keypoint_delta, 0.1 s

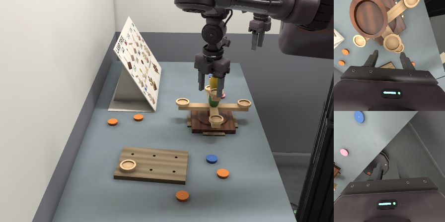R 408 593 1571, 0 100 0, 66 0 75, 43. L 152 582 1116, 1 100 1, 75 0 -66, 63. Base. Camera 764, 0 51 86, 100 -1 0

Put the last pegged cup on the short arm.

R499499499500501500500500500 L454511463500500500500500500 B500500500
